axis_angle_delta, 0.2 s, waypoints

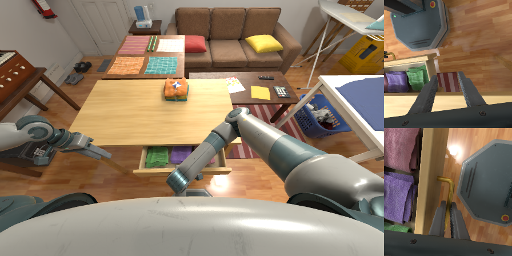R 261 53 685, 19 0 -98, -98 -3 -19, 11. L 338 429 853, 0 -26 -97, 0 97 -26, 50. Base. Head 0 57. Camera 122 3 1445, 54 0 -84, 0 -100 0

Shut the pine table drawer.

right position: 4.7 0.1 -0.1; rotation: -0.01 -1.00 -0.09 5.9; gripper: 0.0
left position: 0.0 0.1 0.0; rotation: -0.96 -0.22 0.18 0.2
base: 0.0 0.0 0.0
head: 0.0 -0.1
